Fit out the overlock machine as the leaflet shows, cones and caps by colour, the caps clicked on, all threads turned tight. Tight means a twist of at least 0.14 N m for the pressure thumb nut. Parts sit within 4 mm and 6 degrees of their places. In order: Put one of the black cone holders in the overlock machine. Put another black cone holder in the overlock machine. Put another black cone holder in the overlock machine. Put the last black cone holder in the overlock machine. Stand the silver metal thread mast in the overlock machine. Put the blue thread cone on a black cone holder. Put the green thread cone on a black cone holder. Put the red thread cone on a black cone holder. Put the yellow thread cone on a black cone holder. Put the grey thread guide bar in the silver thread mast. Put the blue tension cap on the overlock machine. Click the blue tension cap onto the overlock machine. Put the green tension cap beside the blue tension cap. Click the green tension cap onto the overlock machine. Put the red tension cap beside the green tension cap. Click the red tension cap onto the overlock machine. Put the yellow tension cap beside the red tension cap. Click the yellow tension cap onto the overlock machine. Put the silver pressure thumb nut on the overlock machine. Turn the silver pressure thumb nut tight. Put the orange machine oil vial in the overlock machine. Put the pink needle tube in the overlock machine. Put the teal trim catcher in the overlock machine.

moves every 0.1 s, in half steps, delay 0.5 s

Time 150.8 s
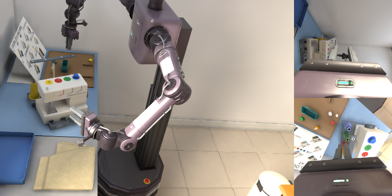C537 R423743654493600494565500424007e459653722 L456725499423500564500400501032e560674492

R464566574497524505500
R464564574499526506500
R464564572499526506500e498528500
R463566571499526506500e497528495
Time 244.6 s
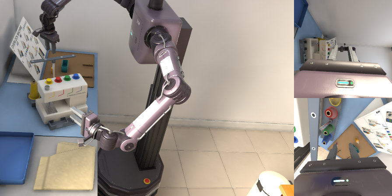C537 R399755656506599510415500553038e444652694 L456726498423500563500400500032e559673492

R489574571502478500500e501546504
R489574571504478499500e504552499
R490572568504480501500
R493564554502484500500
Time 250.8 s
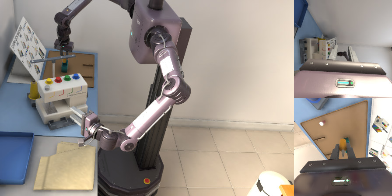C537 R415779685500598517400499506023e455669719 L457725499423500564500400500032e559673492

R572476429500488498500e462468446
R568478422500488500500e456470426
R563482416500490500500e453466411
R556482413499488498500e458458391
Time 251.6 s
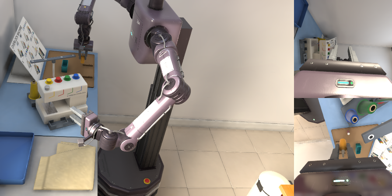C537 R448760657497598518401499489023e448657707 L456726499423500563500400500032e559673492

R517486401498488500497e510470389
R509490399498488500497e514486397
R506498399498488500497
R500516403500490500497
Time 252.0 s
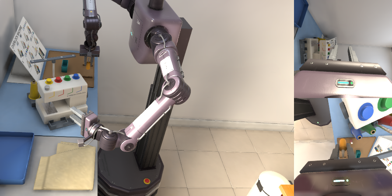C537 R457757638496598518402500482023e443652687 L456726498423500563500400500032e559673492

R496538415500490500497
R494566439498492500497
R497588462498496500497
R497600477498498501497e510580459
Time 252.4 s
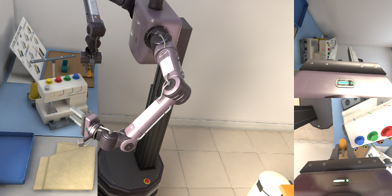C537 R460754613495598517404500472023e445646658 L457726498423500563500400500032e559673492

R496602481498498501497e515584462
R498602483e515594473
R497596485500498502497e518604484
R498584489e519600496
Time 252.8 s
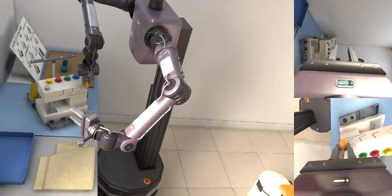C537 R459765595495598517406501466023e448657642 L457726498423500563500400500032e559673492

R499568494498498500500e518580500
R500548500498498500500e516556500
R501530502e513534497
R501514502e509518496
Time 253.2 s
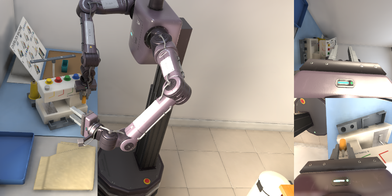C537 R459785591494598517406500465023e450671637 L456725498423500564500400501032e559673492

hold
hold
hold
hold
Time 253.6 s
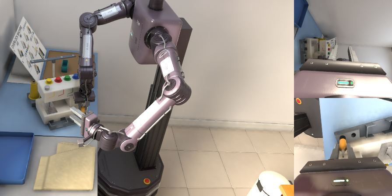C537 R458801589494598516407500463023e454689637 L456726498423500564500400500032e559673492

R503502503
R503508503e507516497
R503510503e508522500
R503510503e508518500
R501510504e507512496
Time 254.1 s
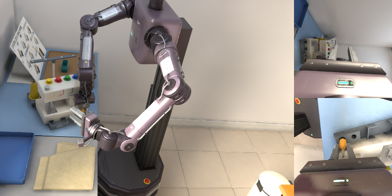C537 R458803588494598516407500463023e454691637 L457726498423500563500400500032e559673492

R501510502e508510494
R501508502
R501508502
R501510502
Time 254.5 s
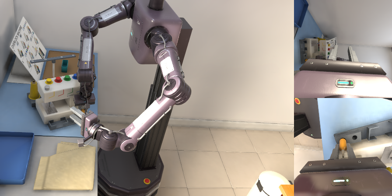C537 R458805588494598516407500463023e455694638 L457726498423500564500400500032e559673492

R501510502e509516498
R501510502e510520500
R501508504e508516500
Re507510497
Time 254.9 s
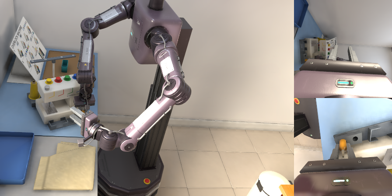C537 R459807589494598516407500463023e456695637 L457726498423500564500400500032e559673492

hold
hold
hold
R501498502500500500511
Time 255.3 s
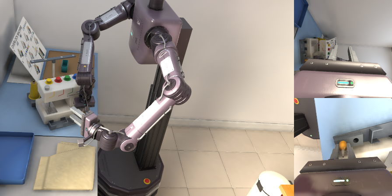C537 R459810588494598516407500463023e457698638 L457726498423500564500400500032e559673492

hold
hold
hold
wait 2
R501488502
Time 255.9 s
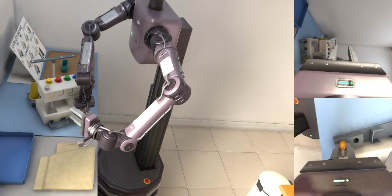C537 R459810589494598516407500463023e458699638 L457726498423500563500400500032e559673492

R501468502
R503440503
R506416508500504500500
R513402515500510502500e467434511
R525402526502516500500e470416503
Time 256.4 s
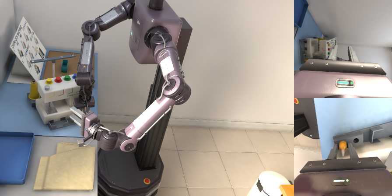C537 R459810589494598516407500463034e457699638 L457726498423500564500400500032e559673492

R533404535504520501500e476406505
R536404537504522501500e483406504
R537408542504524499500e490402508 Le494504501
R540412549502528499500e497402512
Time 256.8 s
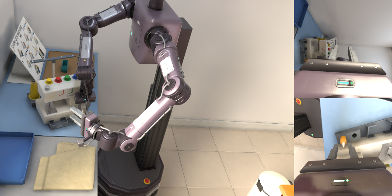C537 R459798589494599516407500464034e453693641 L456726498423500564500400500032e559673492

R540426555502532500500e500408516
R542452564504534499500e501432521
R539470569504536499496e497458528
R534484574504536499500e487486544
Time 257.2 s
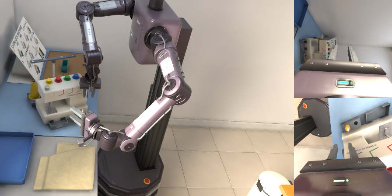C537 R465776595495598518403499477034e447673643 L457726498423500564500400500032e560674492

R521490577505536497500e482500559
R506492578505536497500e481502570
R493492574502536499500e485498579
R479494571502536499500
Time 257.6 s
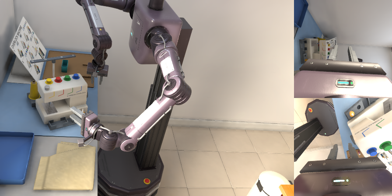C537 R475760608500598521400499504034e446652650 L457726498423500564500400500032e559673492

R468492566504536499500
R459492562504536499500
R452492556502536499500
R447492551502536499500
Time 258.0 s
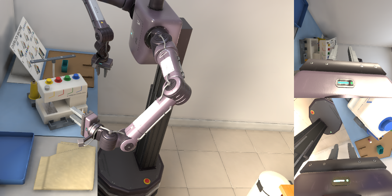C537 R479758622506597523404500528030e443652661 L457726498423500564500400500032e559673492

R443490548502536499500
R443492548503536497500
R444492546503536497500
R444492544502536499500e517498539
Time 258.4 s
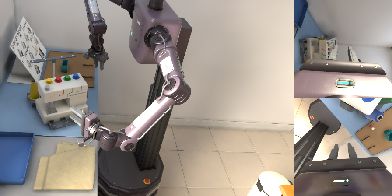C537 R472756637514597522416500554030e442651681 L457726498423500563500400501032e559673492

R442492544502536499500e517496539
R444492546502536499500e516500535
R447498551503534497500
R450510554501534496500
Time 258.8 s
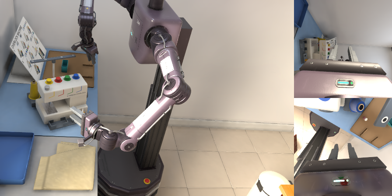C537 R459755647522596518434500575030e446650698 L457726498423500563500400501032e559673492

R457534551500534498500
R468562548502528499500
R479584536500520498500
R489598522500512500500e486562489
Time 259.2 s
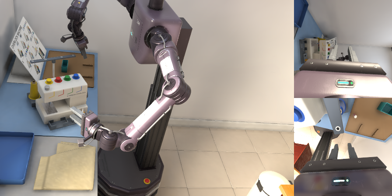C537 R447753657528595513457500590030e450650709 L457726498423500564500400500032e559673492

R495602513500506502500e488574489
R500602508e491578486
R501592506500502502500e491570479
R501578506
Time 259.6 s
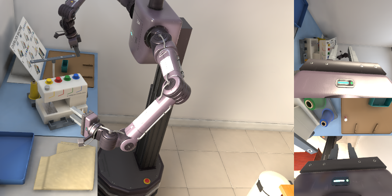C537 R436763669534594506483500598030e452658713 L457725499423500563500400501032e559673492

R501558504500502502500
R501538502
R501520502
R501508504500500500500
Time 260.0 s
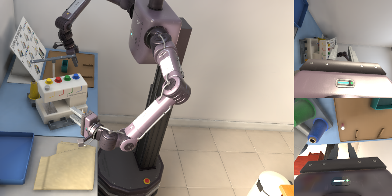C537 R435786672534594504487500599030e450674710 L456725498423500563500400501032e559673492

hold
hold
R502510500
R504524501
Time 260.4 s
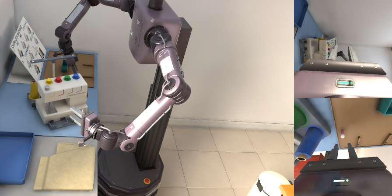C537 R435797672534594504488500599030e449679708 L456726499423500563500400501032e559673492

R506540501
R503548503
R503544503
R501532502
